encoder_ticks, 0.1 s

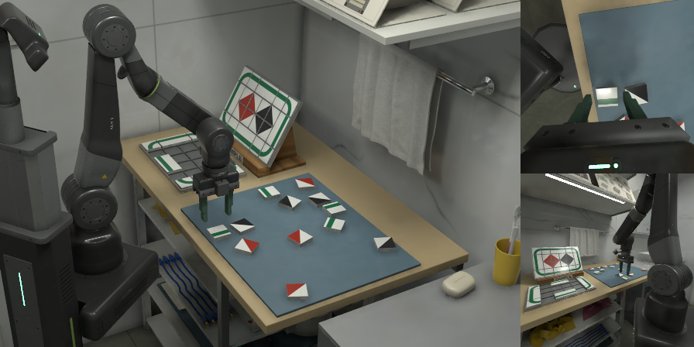R joints 40 18 115 1 47 -94, 258 -250 65, 1 1 -100, 80 -60 0, 58. Torso joints 347. Base. Camera -1330 -1089 1215, 79 36 -50, 42 -91 2
2507,2250,3360,2060,2580,979,58,347,0,0,2048

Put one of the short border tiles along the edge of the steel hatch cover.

2536,2273,3363,2052,2555,953,58,347,0,0,2048
